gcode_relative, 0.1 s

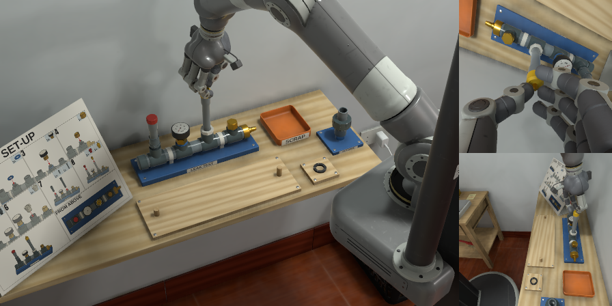R 714 43 241, 20 1 -98, -8 100 -1, 4, tips 0 -14 175, 30 8 176, 0 13 174, -30 7 176. Base. Camera -484 941 1395, 56 -46 -68, -64 -77 -1

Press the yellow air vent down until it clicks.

G91 G1 X-7.4 Y-0.5 Z14.5 A0.1 B-0.4 C-0.1 S46.1
M100 (thumb) 0.0 -13.3 1.3
M100 (index) 0.0 14.2 0.6
M100 (middle) 0.0 12.2 0.4
M100 (ring) 0.0 10.8 0.6
